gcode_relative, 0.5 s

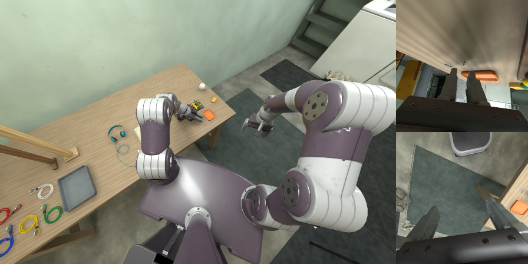R 397 -142 243, 0 0 -100, 0 100 0, 94. L 513 183 34, 23 -70 -68, 95 31 0, 22. Camera 3 22 857, 43 15 -89, 34 -94 0

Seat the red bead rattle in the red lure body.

T2 G91 G1 X-0.6 Y3.1 Z-8.7 A0.0 B0.0 C0.2 S15.1
